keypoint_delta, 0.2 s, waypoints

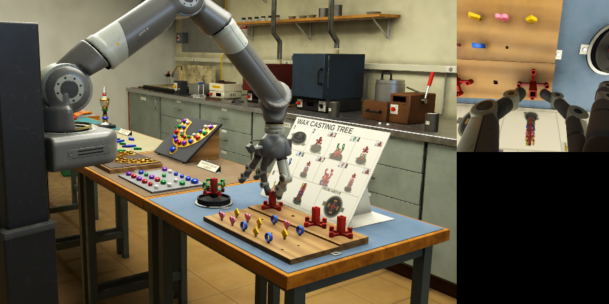R 139 417 1587, 0 100 0, -55 0 83, 27, tips 0 -26 176, 30 123 159, 0 24 178, -30 125 157. Base. Camera 480, 0 19 98, 100 -1 0

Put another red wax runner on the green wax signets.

R499508500498500503503500496t500500500i500502498m500500500r500499500
